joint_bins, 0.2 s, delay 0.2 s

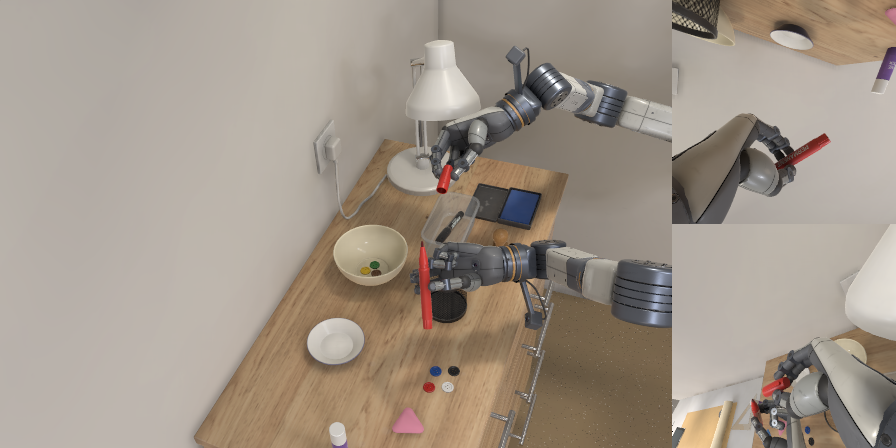R joints 99 0 -56 72 -118 63 -65, 511 210 1218, 4 95 -31, 96 -11 -25, 9, tips 14 35 124, 23 60 125, 6 58 126, -10 43 56, -22 41 51. L joints -37 134 23 126 11 -92 -1, 493 365 1114, 35 82 46, -90 16 41, 11, tips 15 -35 123, 23 -61 125, 6 -61 125, -10 -43 56, -22 -42 50. Torso joints 485. Camera 251 1046 1942, 36 -63 -69, -90 -42 -10

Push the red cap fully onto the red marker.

128 128 128 128 128 128 128 0 128 128 128 128 128 128 128 128 128 128 128 128 128 128 128 130 126 115 129 102 129 112 0 128 128 128 128 128 128 128 128 128 128 128 128 128 128 128 128
